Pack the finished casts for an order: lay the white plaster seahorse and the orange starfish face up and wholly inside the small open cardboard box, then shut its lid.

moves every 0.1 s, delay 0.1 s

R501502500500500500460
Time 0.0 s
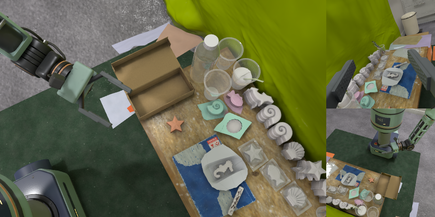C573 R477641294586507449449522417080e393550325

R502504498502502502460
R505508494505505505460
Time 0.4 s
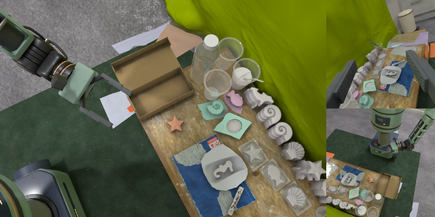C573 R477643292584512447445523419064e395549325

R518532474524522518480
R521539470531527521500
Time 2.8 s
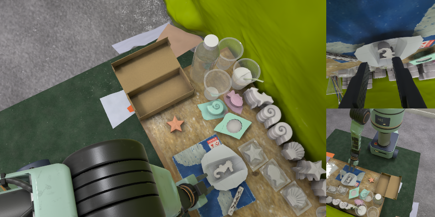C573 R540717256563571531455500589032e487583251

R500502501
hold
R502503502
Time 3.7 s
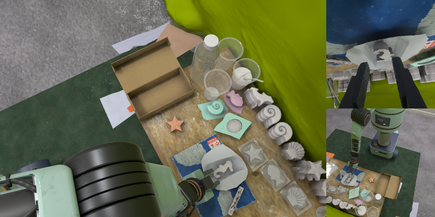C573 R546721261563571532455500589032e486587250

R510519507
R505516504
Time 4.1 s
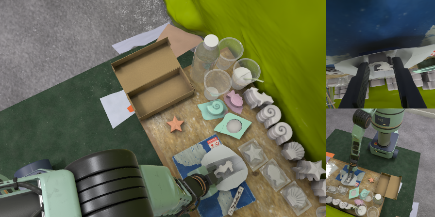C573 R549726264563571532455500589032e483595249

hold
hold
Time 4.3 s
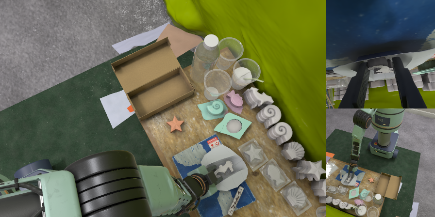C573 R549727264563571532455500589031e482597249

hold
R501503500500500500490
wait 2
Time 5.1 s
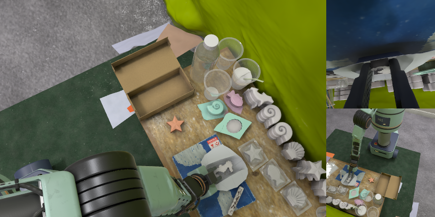C573 R549728264563571532455500589023e482597249

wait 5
R502503500
R502504500
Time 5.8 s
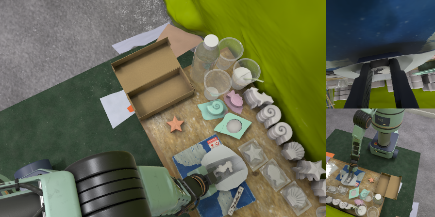C573 R549727264563571532455500589023e482597249

hold
hold
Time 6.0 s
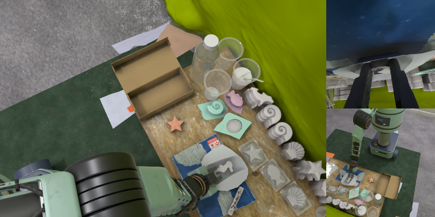C573 R550728264564570532455500589023e482597249

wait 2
R500499500500500501500
R499492499
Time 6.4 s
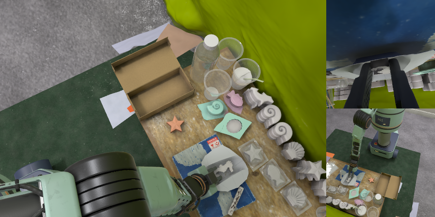C573 R550728264564570532455500589023e482597249

R499482501498498500500
R497475504495495497500
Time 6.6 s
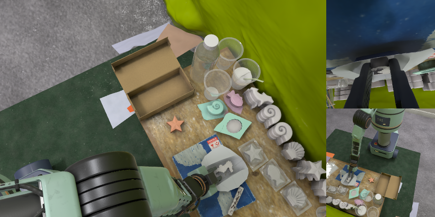C573 R550726264563571532455500589023e483596249

R494474514489487493500
R490477524482479489500
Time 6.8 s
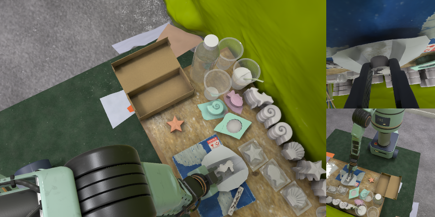C573 R549722264563571532453502588023e484591251

R487481535474470484500
R484484541469465480500e465494574
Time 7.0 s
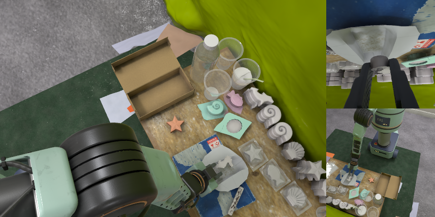C573 R547717267564570532444514582023e484586258

R484486545466463478500e453501577
R483487545465463478500e446506573
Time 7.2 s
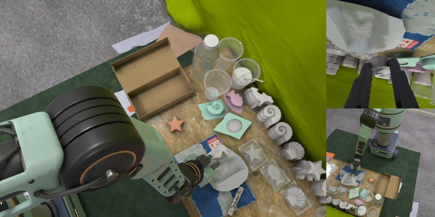C573 R544714275565568534431535563023e478585271

R484487545465464477500
R483488545464464477500
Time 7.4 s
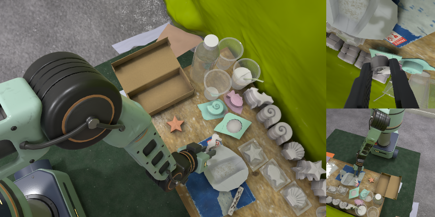C573 R541711283566566534425556536023e468587284

R482487545464464476500
R483486546464465476500
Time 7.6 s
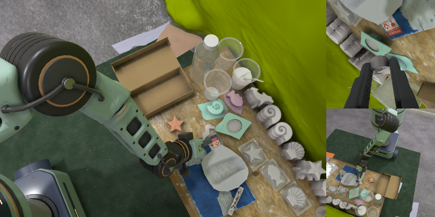C573 R538708291568564535430571505023e457589295

R482487546464465476500e437510535
R482487547463466476500e449501528
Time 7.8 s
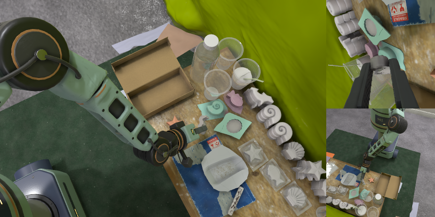C573 R534705299569562536444578473023e445593303

R482488547462467475500e457496523
R482490547462468475500e457497520
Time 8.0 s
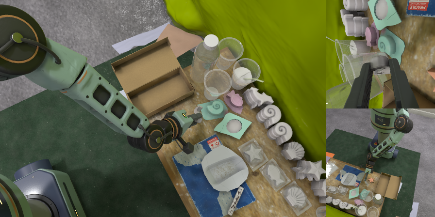C573 R531703307571560538465576445023e435594307

R481493550462468475500e457499517
R479496552463469475500e460500514
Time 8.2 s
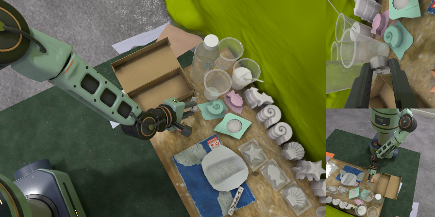C573 R528700316572558538490564424023e428594311

R478499554464471476500e465500511
R479501552467475477500e470501508
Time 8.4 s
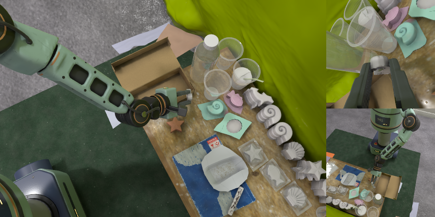C573 R524699325573555539515544411023e421595313

R484502541474480481500e473505504
R488503529482486487500e479504503
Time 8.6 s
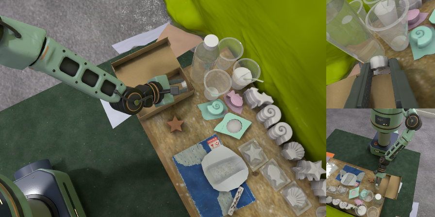C573 R520699335575553540535521409023e416595314

R494502515490492493500e487500503
R498502507
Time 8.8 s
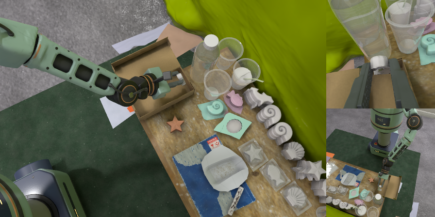C573 R517699341576551541545505411023e412597314

hold
R501502501500500500500
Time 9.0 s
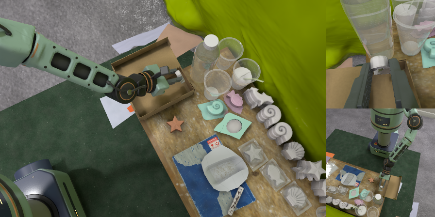C573 R517699342576550541548501412023e412597314

hold
hold
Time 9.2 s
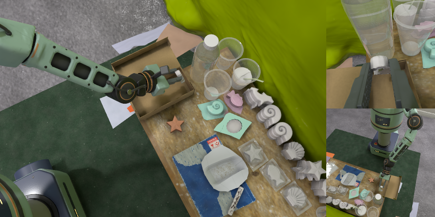C573 R517699342576550541548501412023e412597314

R501507501500500499500
R502512501501500498500
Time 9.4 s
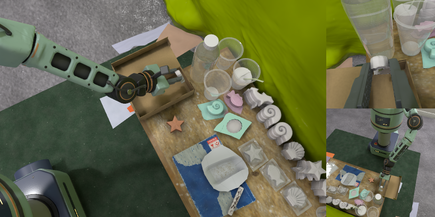C573 R517699342576550541548501412023e412597314

R502522502501500497500e504516491
R504528501502500496500e509521486
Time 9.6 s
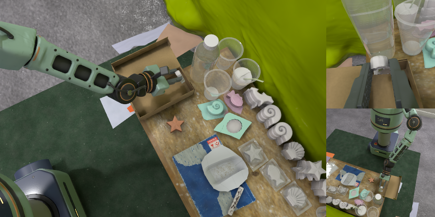C573 R517701343577549542548500412023e411600313

R503533501502500495500e511525482
R502534501502500496500e516522483
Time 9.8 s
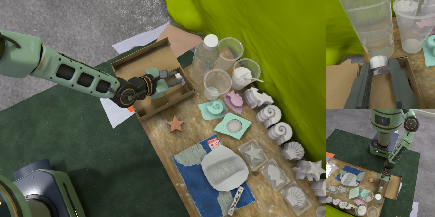C573 R517706342578546542547500412023e413604310

R498527501e516511489
R495520498e512501495
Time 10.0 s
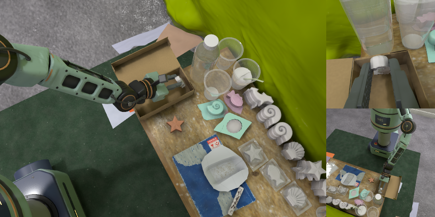C573 R517712343579544542547500412023e416609306

R489515495499500501500e502496502
R485514493498500504500
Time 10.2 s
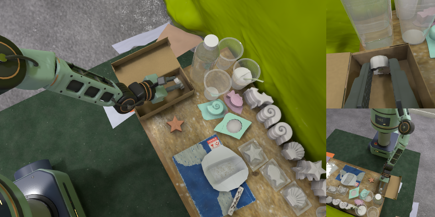C573 R516715342579543543547500412023e420611304

R483516491496500508500
R482520491494500512500
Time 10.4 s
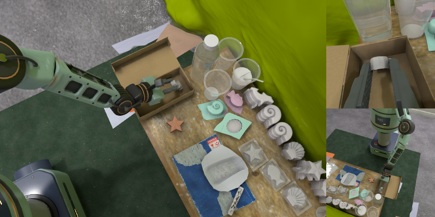C573 R513717341578546542547500412023e420610305

R484523491492500515500
R486525493491500517500
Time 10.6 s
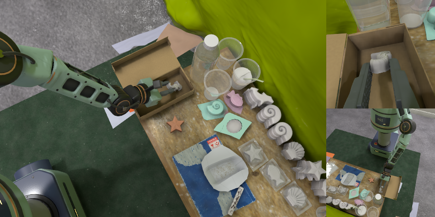C573 R510720339575553540547500412023e419608306

R490523494490500518500
R493521495491500518500
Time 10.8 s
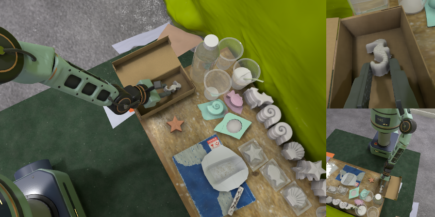C573 R507724338569563537547500412023e420606307

R496516498493500514500e521482502
R498512499495500510509e516486501
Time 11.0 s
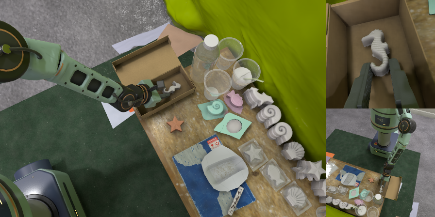C573 R506727337562571533547500412023e425603307

R499507500497499506500e508490502
Re504491503
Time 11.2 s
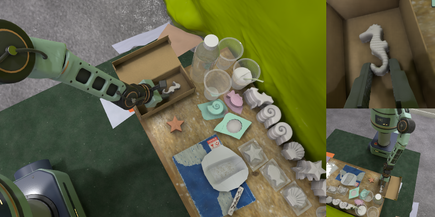C573 R506729337558575531547500412023e428602307

hold
hold
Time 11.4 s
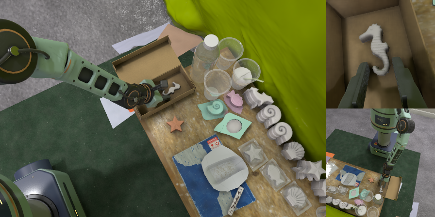C573 R506729336556577531548500412032e429601307

hold
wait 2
R500497501
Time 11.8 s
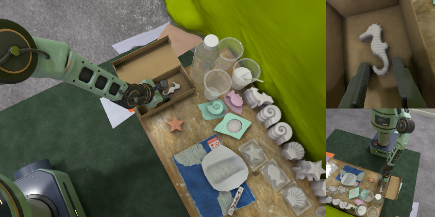C573 R506729336556577531548500412032e429601307

R500490501
R500480501500501499500
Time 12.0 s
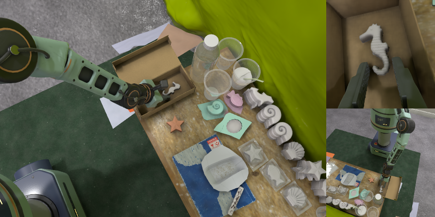C573 R505728336556577531548500412032e429601307

R500472499500501498500
R499466497501501498500e496460519
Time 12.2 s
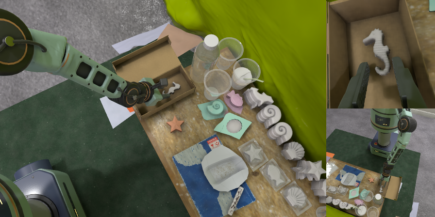C573 R505724336557576531547500412032e429597309

R500466492501501498519e499458516
R502474481501502498500
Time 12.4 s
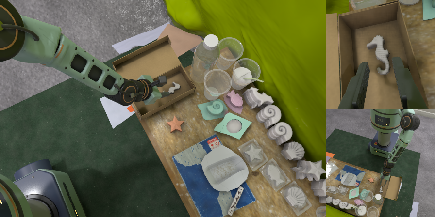C573 R505717336558575531547500412032e428591312

R504484469501503498500
R507495455501504498500
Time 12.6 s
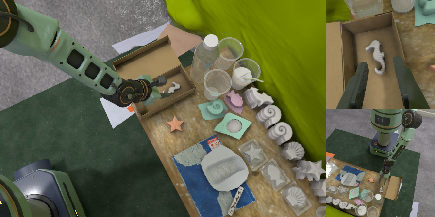C573 R505712332560574531546500411043e429585314

R508502446501504497500
R509506444501505497500e511505494
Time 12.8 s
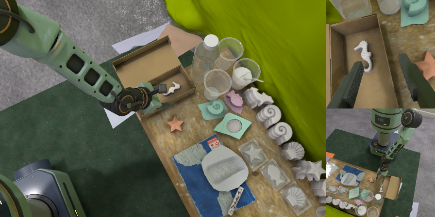C573 R507711324561573530544500410051e430583314

R507507448501505498500
R506506460501504499500
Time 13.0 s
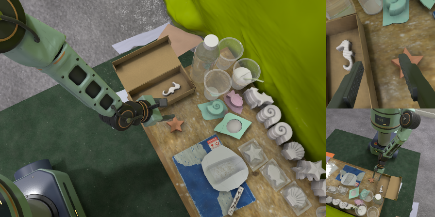C573 R508712313564572528541500409051e432585313

R504505472500503499500
R503504486500501499500
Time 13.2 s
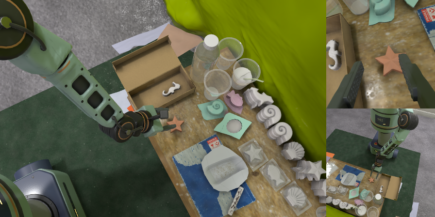C573 R509713306565571527539500408051e434586311

R502503494
hold
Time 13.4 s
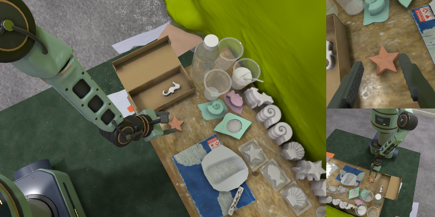C573 R509713304565571527538500408051e435587311

hold
hold
R501506501
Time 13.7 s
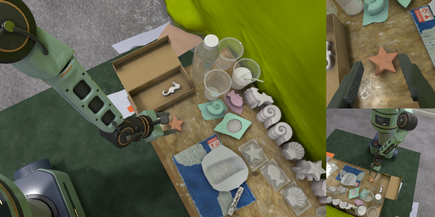C573 R509713304565571527538500408051e435587310

R502511501
R503518501
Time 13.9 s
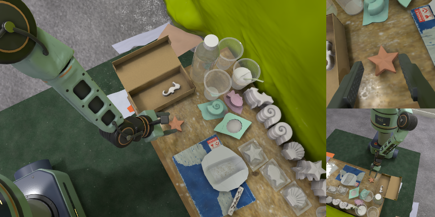C573 R510714304565571527538500408051e435588310

R504523501
R504527501
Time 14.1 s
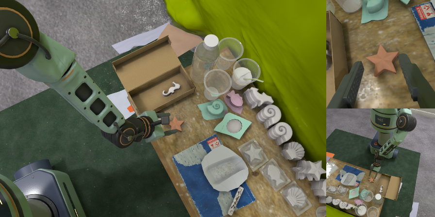C573 R510717304565571527538500408051e435590309

R504526501
R503522501
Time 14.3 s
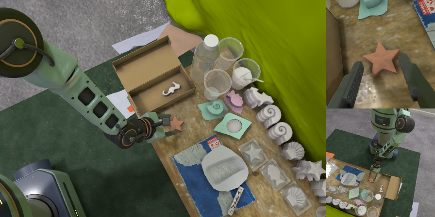C573 R511721304565571527538500408051e435594307

R502518501e502510494
R502513501e503505496
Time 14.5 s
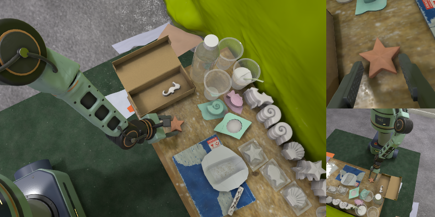C573 R511725304565571527538500408051e435598306

R501510500e502502498
Re498500501
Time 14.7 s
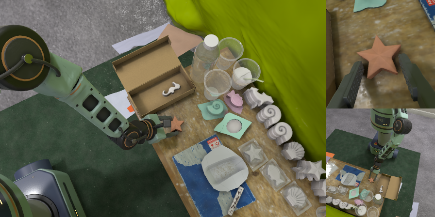C573 R512727304565571527538500408051e436600304

hold
hold
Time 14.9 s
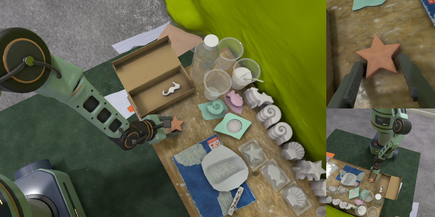C573 R512728304565571527538500408051e436601304

R501502500500500500482
hold
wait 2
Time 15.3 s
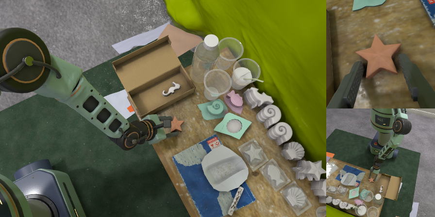C573 R512728304566571527538500408051e436601303

hold
hold
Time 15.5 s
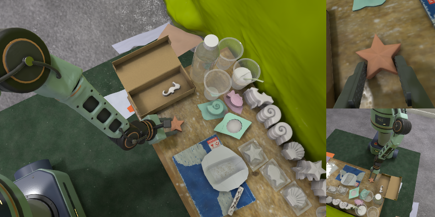C573 R512728304566571527538500408038e436601303

hold
R500502501
R500502501500500500491
